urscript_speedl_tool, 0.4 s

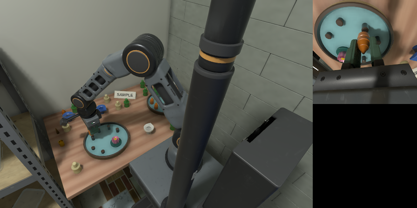R -273 619 535, -1 100 1, -62 -2 78, 22. Base. Camera 704, 2 65 76, 100 -4 0

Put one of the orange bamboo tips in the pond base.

speedl(in_tool([0.047, -0.098, 0.043, 0.00, -0.01, -0.34]), a=5)
rq_move(222)
set_base([0.000, 0.000, 0.000])
